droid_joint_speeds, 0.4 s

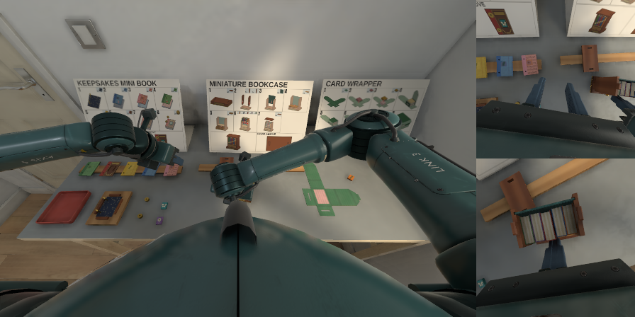R joints 79 10 -106 114 -127 90 122, 361 7 68, 37 -8 -92, -21 -98 -1, 0. L joints 81 64 -90 131 -120 70 55, 424 205 158, 43 -13 -89, -29 -96 0, 40. Torso joints 417. Base. Head 0 50. Camera 107 0 541, 65 0 -76, 0 -100 0

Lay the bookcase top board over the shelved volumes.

[-0.01, -0.01, 0.01, 0.03, 0.00, 0.03, 0.03, 1.00, 0.00, 0.00, 0.00, 0.00, 0.00, 0.00, 0.00, 0.64, 0.000, 0.000, 0.000, 0.000, 0.00, 0.00]
